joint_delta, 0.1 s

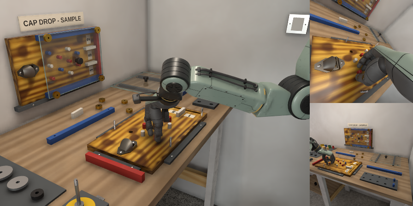R joints -76 11 97 -37 -99 72, 316 444 42, 1 -1 -100, 100 -9 1, 21, tips 19 35 148, 32 75 150, 8 76 150, -14 50 71. Torso joints 741. Base. Camera -375 684 455, 87 -30 -39, -32 -95 0

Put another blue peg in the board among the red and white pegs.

R507502541497470468504t500498500i499503500m500502500r500498507 B500500500
